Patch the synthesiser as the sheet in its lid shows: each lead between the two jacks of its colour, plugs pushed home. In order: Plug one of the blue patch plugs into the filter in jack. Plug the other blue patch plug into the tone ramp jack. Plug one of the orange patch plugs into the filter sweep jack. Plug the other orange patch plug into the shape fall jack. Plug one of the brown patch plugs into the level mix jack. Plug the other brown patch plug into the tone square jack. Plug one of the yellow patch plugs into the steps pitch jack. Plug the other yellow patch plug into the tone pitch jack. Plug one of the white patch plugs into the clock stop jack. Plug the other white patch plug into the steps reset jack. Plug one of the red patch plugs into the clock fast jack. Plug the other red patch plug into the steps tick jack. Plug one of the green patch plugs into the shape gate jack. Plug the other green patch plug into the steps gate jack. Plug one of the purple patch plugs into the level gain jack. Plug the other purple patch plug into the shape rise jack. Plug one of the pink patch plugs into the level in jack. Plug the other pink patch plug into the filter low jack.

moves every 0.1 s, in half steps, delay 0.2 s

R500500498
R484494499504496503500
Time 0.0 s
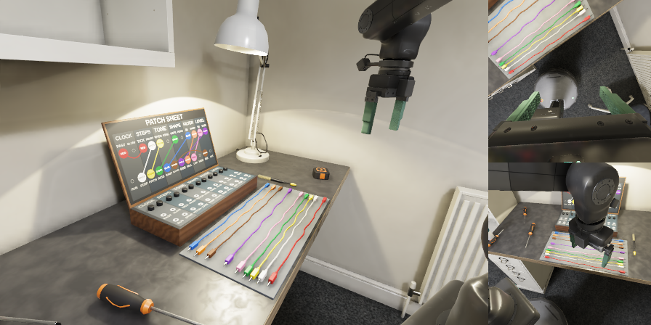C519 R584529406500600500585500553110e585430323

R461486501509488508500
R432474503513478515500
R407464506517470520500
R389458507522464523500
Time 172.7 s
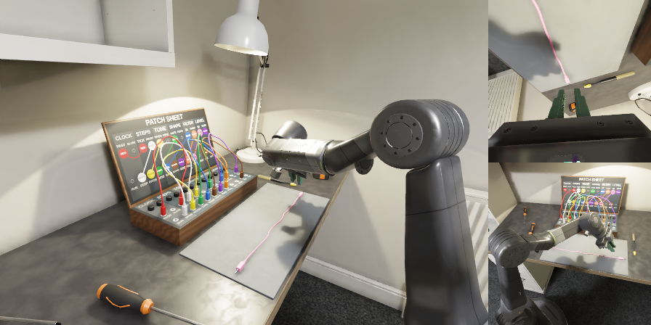C519 R551589459531578554420490560017e565516346

R504532501505492487500
R502510500
hold
R500498498
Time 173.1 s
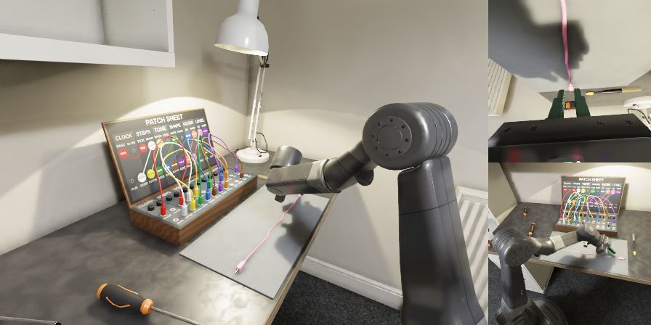C519 R554598460536570562413501550017e564518348

R502500500500500502503
R508502514502502502500
R515506527
R518514534502502500500
R518516532502502500500
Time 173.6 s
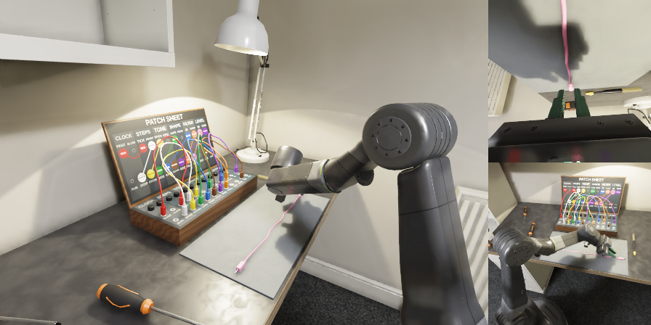C519 R554598462536570562414500551017e564518349

R517520528
R514522521
R506514509
hold
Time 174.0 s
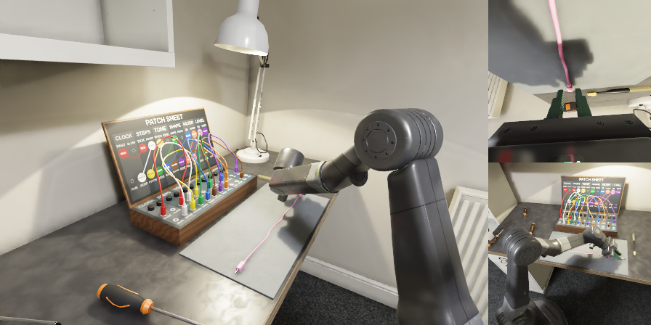C519 R558602469537569562414499552020e563521355

R500498498
R500498500500500500480
R500500500
R500500498
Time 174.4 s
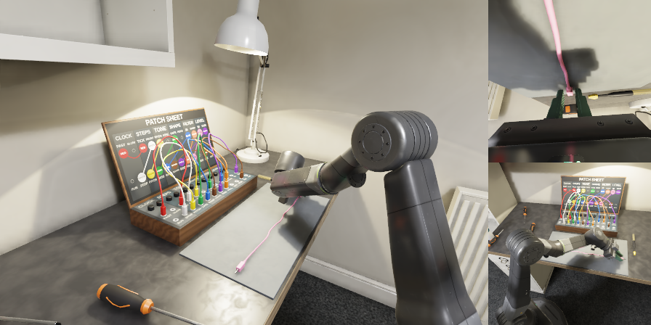C519 R559604470537569562414499552020e563522357

hold
hold
hold
hold
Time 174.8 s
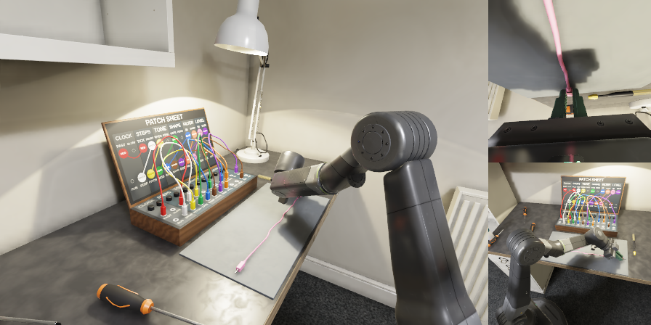C519 R559604470537569562414499552010e563522357

hold
R500476498502510511500
R499454496502520523500
R493436493501530535500
R485432491502536541500
R474440489503542545500
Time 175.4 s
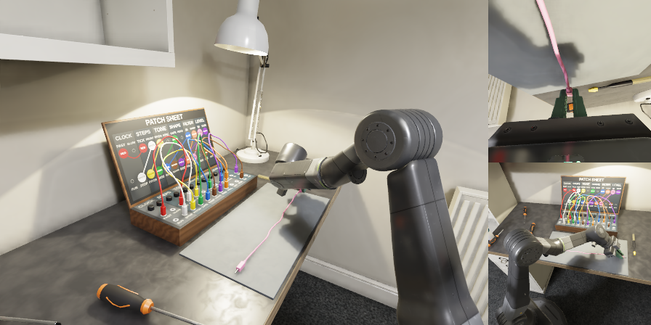C519 R558598470535573559420490560010e564521355

R464458487503542547500
R452476485503542549500
R444488485503542549500
R440494484503542547500
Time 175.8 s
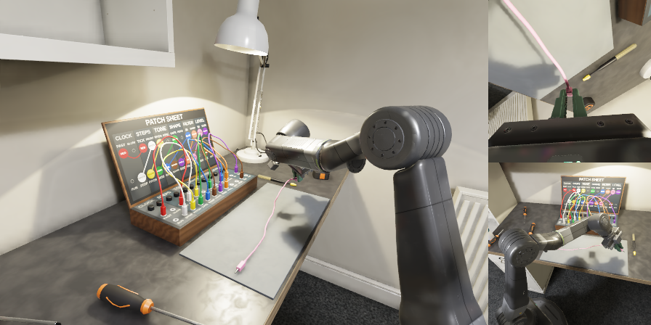C519 R552587468525582552450465579010e565519352

R442494485503542547500
R442492483503542549500
R440492482503542549500
R440494484503542549500
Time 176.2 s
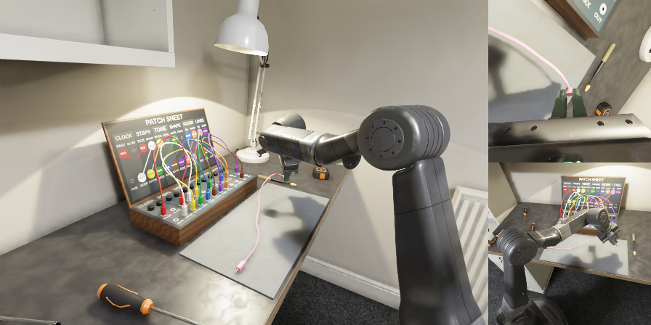C519 R540586465510587548492453588010e563519351

R441494487503542549500
R442492485503542547500
R440490484503542547500
R441490487503542549500
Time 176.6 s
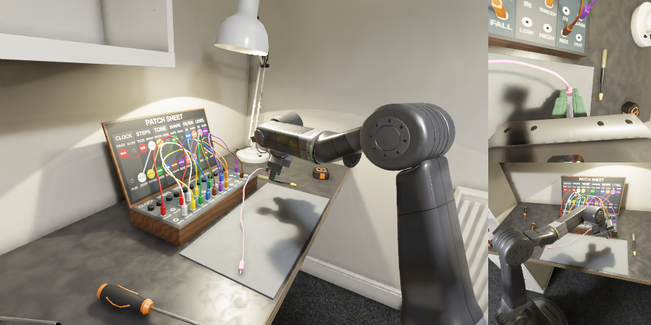C519 R527585462493587549536456583010e563518348

R441490487503542549500
R441490487503542549500
R443490491503542547500
R437490512503540545500
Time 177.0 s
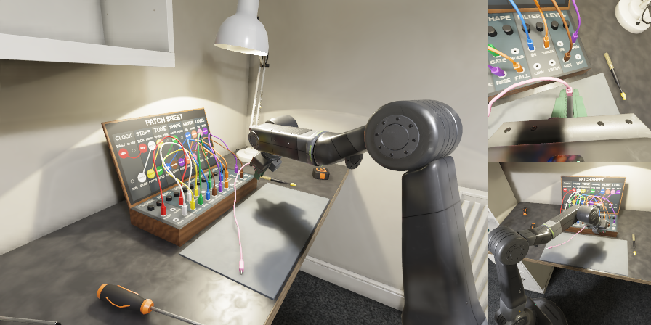C519 R514583459480581555572474565010e562517344

R431492540504536542500
R437498575503522527500
R446502598
R462510588
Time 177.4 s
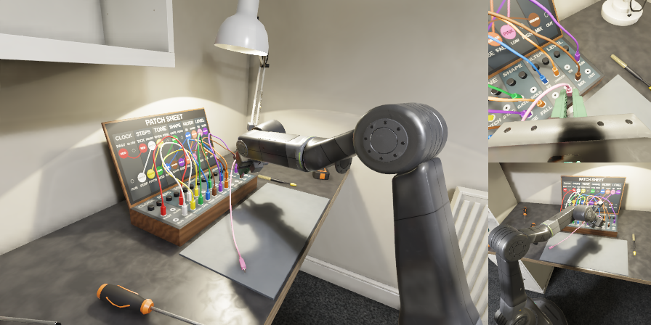C519 R500582464472572563591499542010e558518345

R476514561
R490506529
R497502507500500500500
hold
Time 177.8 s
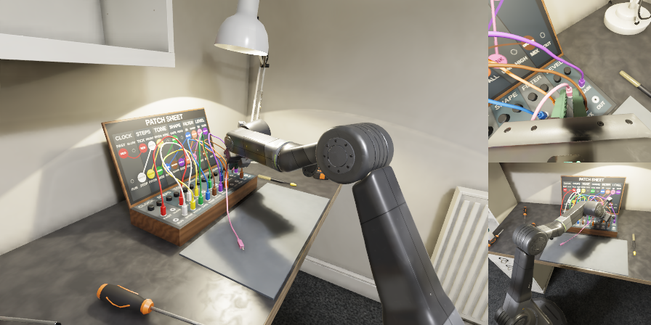C519 R492584480471571564591500540010e549529359

hold
hold
hold
R500508500
R500518500
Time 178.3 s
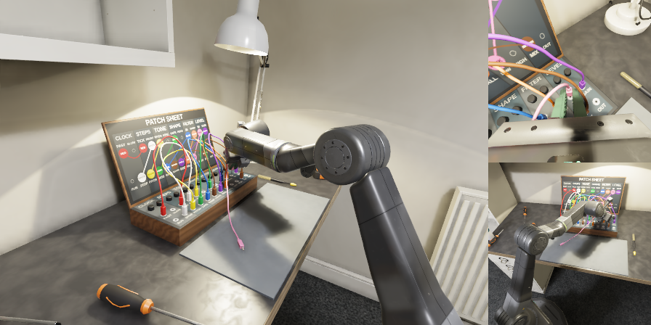C519 R492585481471572564591500540010e549530361

R500520500498500498500
R500516500
R500510500
hold
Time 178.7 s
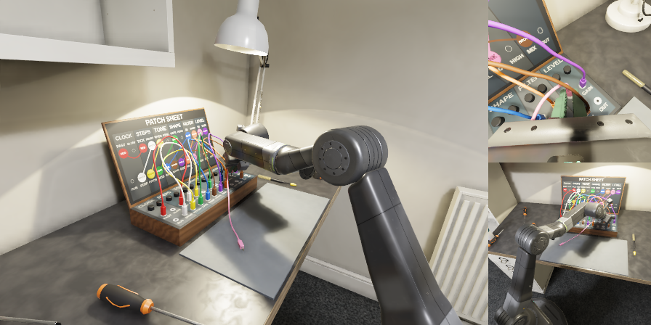C519 R492588481472572563591500541010e548531361

hold
R500514500498500500500
R500526500
R500530500496500499500
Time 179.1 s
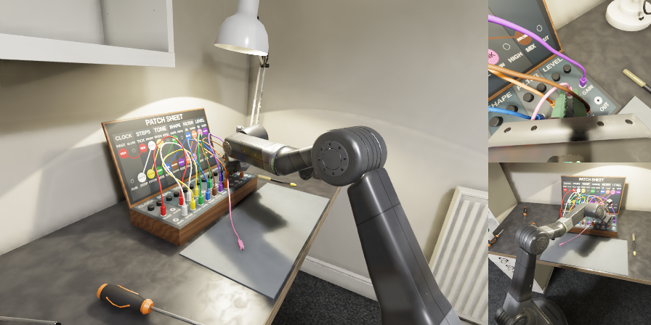C519 R492589481472572563591500540010e548531362

R500532502
R500528502
hold
hold
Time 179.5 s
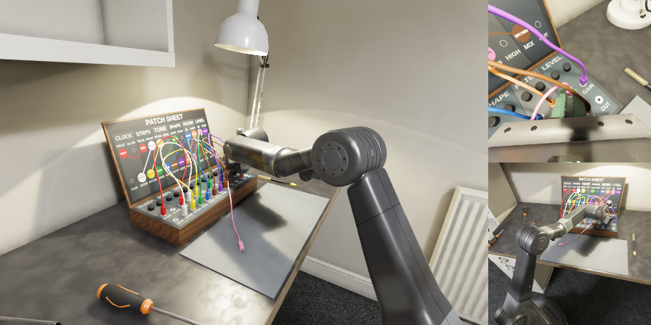C519 R492590481472572563591500541010e547531362

R500516500496500497500
R500504500498500500510
R500502500498500500504
R503498496
R508480481
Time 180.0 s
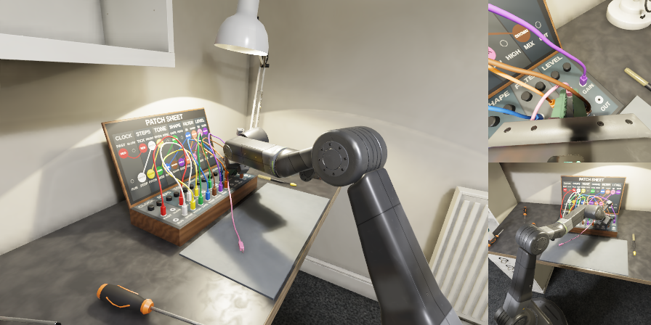C519 R492590481472572564591500541010e548531362

R518458459498500500507
R530434430492502498500
R532432410484506499500
R528460397466514497500
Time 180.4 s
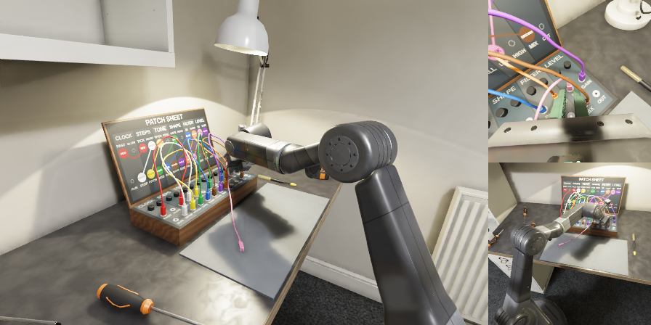C519 R494585475472573563591500541014e550528358

R523494392448520496500
R517512391440522494500
R515514391438522494500
R513512390438522494500
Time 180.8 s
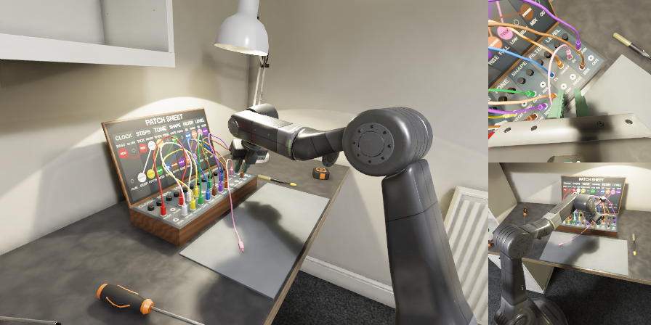C519 R500579454479588543595508529017e555520348

R513512390438522494500
R513512390438524494500
R513510390438524494500
R513510392438522494500
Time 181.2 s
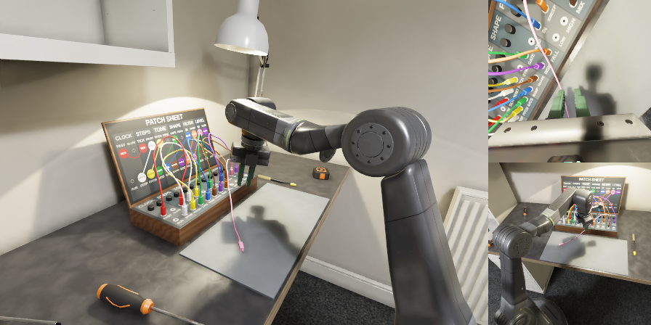C519 R503582431487599504599512508017e555520347

R512516396438522496500
R510538408440522496500
R509560424444520495500
R506566450458516496500
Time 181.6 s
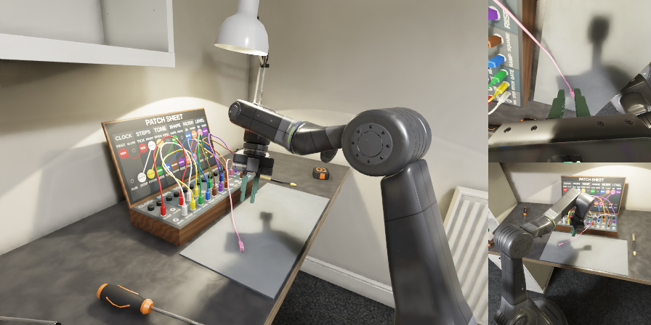C519 R505585409488592464599508487017e555520348

R503556476474510497500
R500534490488504500500
hold
hold
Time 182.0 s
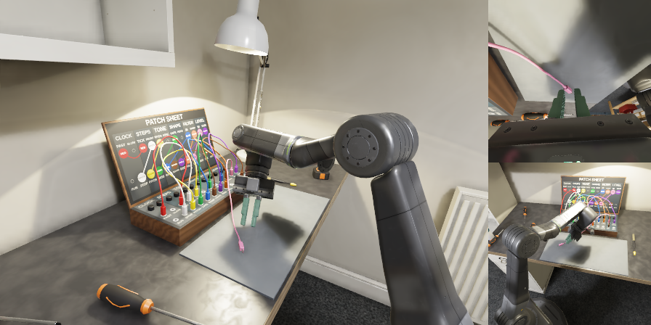C519 R506598401486580442597500476017e554523353

hold
R496498491500488500507
R490498480498476500500
R483500474498470498500
R485500475500470498500
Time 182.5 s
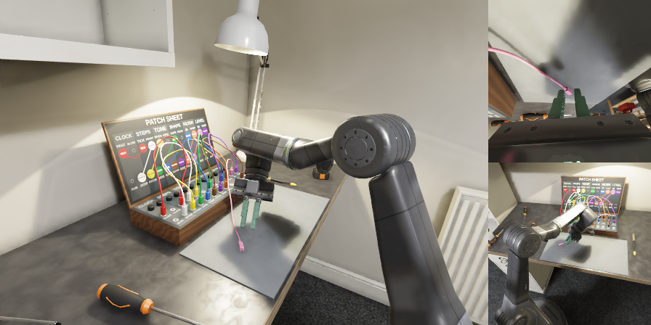C519 R506598400487580441598501479017e553524354

R487508471500474500500
R494518470500482500500
R497528473500490500500
R500526480
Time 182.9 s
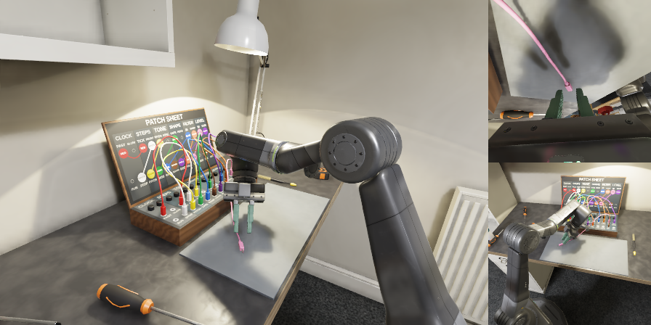C519 R502599394501580440600499500024e548525353

R502518488
hold
hold
R500498500500500500476
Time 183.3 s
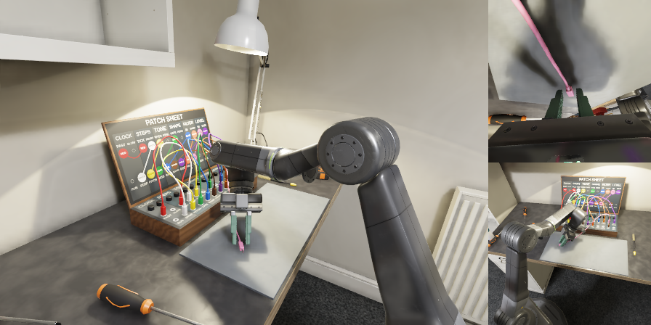C519 R502604390503580440600499505024e547525351

hold
hold
hold
hold
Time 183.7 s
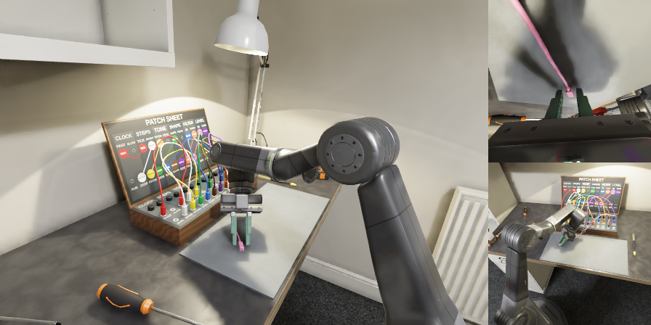C519 R502604390504580440600499505024e547525351

hold
hold
hold
R501484504509494506500
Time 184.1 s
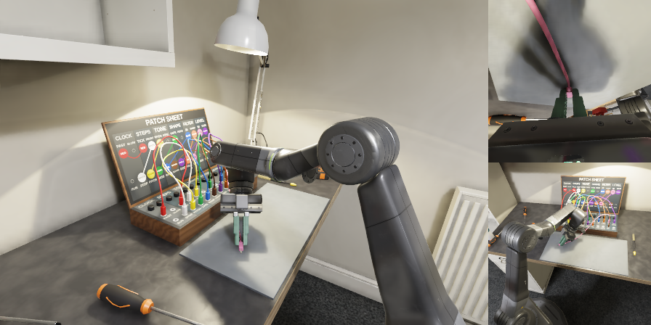C519 R502604390504580439600499505010e547525351

R500468510522488512500
R497450516533482521500
R496442520542476526500
R496434522548474528500
R495430524550474528500
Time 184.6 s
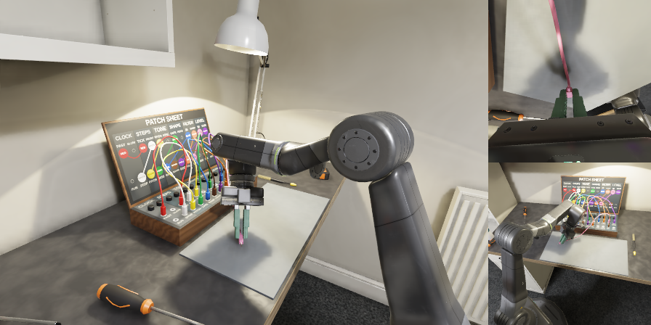C519 R501599392501587451599506513010e550521346

R493428525547474530500
R493426523547472530500
R493426523549472530500
R493426525549474530500
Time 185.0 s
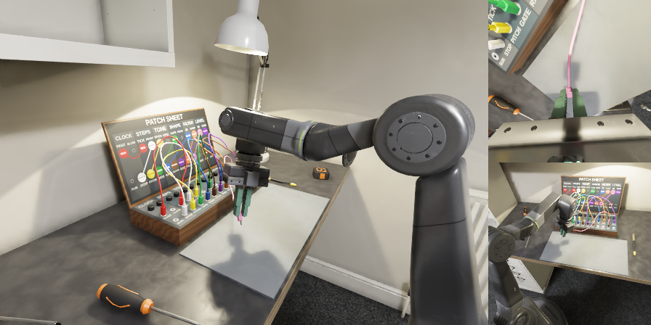C519 R500584397487598482591518536010e561513333

R497436538547474530500
R500452555547474530500
R508486583544476527500
R514516607540478524500
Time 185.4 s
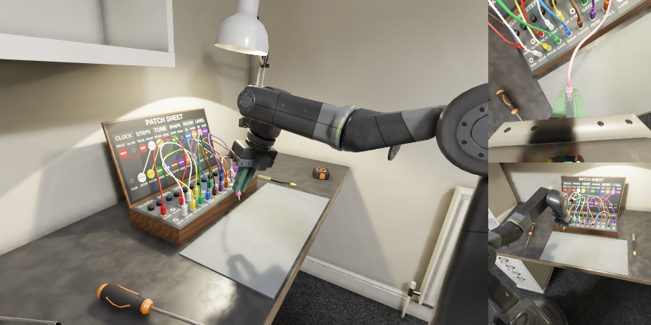C519 R498569404467594512577520561010e572508321

R519540622535480521500
R521546622533482521500
R521550622531484518500
R516548619529486518500
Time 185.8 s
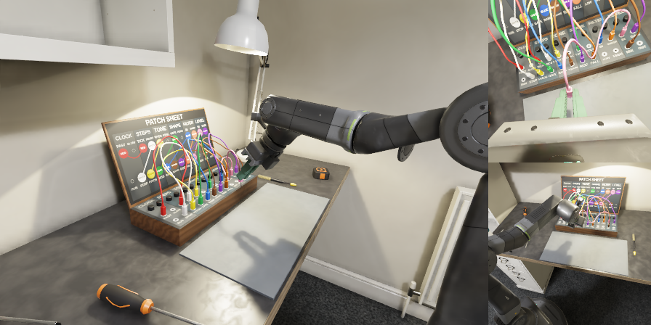C519 R501571425447579530562512577010e573509325

R490544612524488515500
R465536599516490511500
R450526570509494506500
R452514540
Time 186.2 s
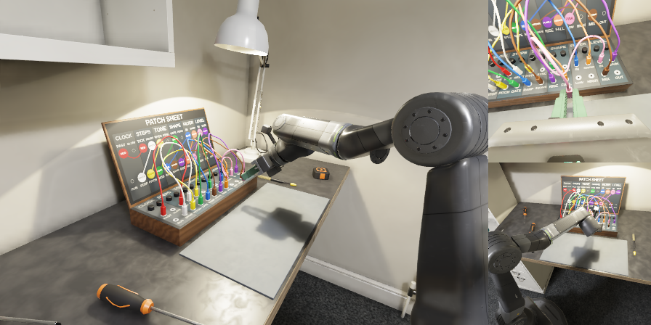C519 R503581450434565538552502585010e569514342

R469502512
R489500502
hold
hold
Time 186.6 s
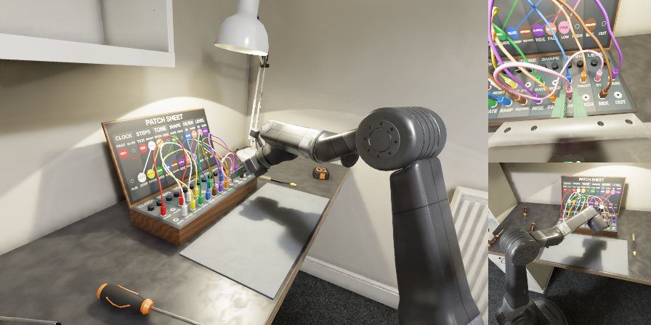C519 R493585460432562539550500587010e563520353

hold
R500506498
R500512498502502500500
R500516498
R500516498500500500500
